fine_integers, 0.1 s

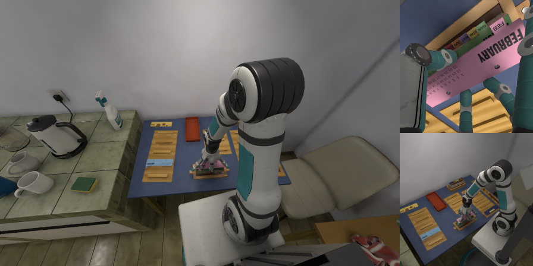R 385 13 83, -2 0 -100, 99 -16 -2, 50, tips 0 -33 147, 102 -33 139, 19 26 146, -20 26 146, -99 -32 141. Base. Camera 16 168 844, 62 -16 -77, -24 -97 0
38489,1338,8343,-23806,-20254,231,4972,0,-3308,14692,10168,-3263,13882,1893,2638,14615,-2010,2619,14626,-9865,-3228,14074,0,0,0

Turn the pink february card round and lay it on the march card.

38479,1354,8135,-23807,-20254,229,3463,0,-2738,14502,10262,-3335,13785,1855,2298,14509,-1927,2288,14528,-10406,-3382,13653,-4,0,0
